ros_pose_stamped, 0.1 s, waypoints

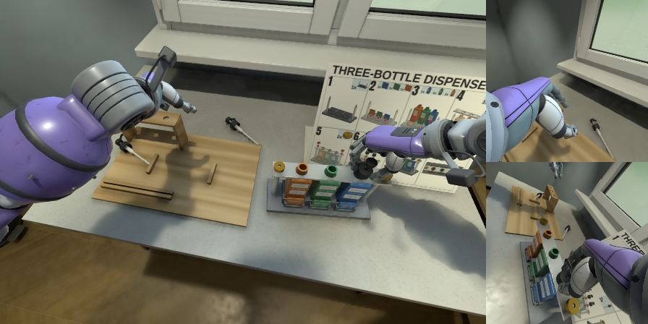R 435 -251 162, -1 0 -100, 72 69 -1, 25, tips 14 27 124, 23 66 125, 6 67 125, -10 42 56. L 540 156 244, 44 -45 -78, -71 -70 0, 26, tips 15 -18 125, 15 -75 125, 6 -43 74, -10 -40 66. Base. Head 3 54. Camera 148 4 572, 58 3 -81, 5 -100 0
right_pose: {position: {x: 0.4348, y: -0.2509, z: 0.1625}, orientation: {x: -0.394, y: -0.919, z: 0.004, w: 0.002}}
right_gripper: {position: 0.0246}
right_thumb: {thumb_x: 0.0144, thumb_y: 0.0269, thumb_z: 0.1243}
right_index: {index_x: 0.0235, index_y: 0.0663, index_z: 0.1252}
right_middle: {middle_x: 0.0056, middle_y: 0.0668, middle_z: 0.1249}
right_ring: {ring_x: -0.0098, ring_y: 0.0424, ring_z: 0.0563}
left_pose: {position: {x: 0.5404, y: 0.1565, z: 0.2441}, orientation: {x: 0.870, y: -0.364, z: 0.308, w: 0.128}}
left_gripper: {position: 0.0263}
left_thumb: {thumb_x: 0.0151, thumb_y: -0.0181, thumb_z: 0.1247}
left_index: {index_x: 0.0152, index_y: -0.0753, index_z: 0.1252}
left_middle: {middle_x: 0.0064, middle_y: -0.0433, middle_z: 0.0743}
left_ring: {ring_x: -0.0098, ring_y: -0.0399, ring_z: 0.0660}
base: {forward: 0.0000, left: 0.0000, turn_left: 0.000}
head: {pan: 0.051, tilt: 0.948}

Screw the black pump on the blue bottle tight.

right_pose: {position: {x: 0.4358, y: -0.2511, z: 0.1606}, orientation: {x: -0.527, y: -0.850, z: 0.002, w: 0.003}}
right_gripper: {position: 0.0094}
right_thumb: {thumb_x: 0.0168, thumb_y: 0.0428, thumb_z: 0.1198}
right_index: {index_x: 0.0228, index_y: 0.0588, index_z: 0.1235}
right_middle: {middle_x: 0.0060, middle_y: 0.0602, middle_z: 0.1226}
right_ring: {ring_x: -0.0098, ring_y: 0.0416, ring_z: 0.0568}
left_pose: {position: {x: 0.5402, y: 0.1565, z: 0.2443}, orientation: {x: 0.870, y: -0.365, z: 0.307, w: 0.126}}
left_gripper: {position: 0.0272}
left_index: {index_x: 0.0152, index_y: -0.0746, index_z: 0.1252}
left_middle: {middle_x: 0.0065, middle_y: -0.0439, middle_z: 0.0728}
left_ring: {ring_x: -0.0098, ring_y: -0.0399, ring_z: 0.0661}
base: {forward: 0.0000, left: 0.0001, turn_left: 0.000}
head: {pan: 0.049, tilt: 0.946}
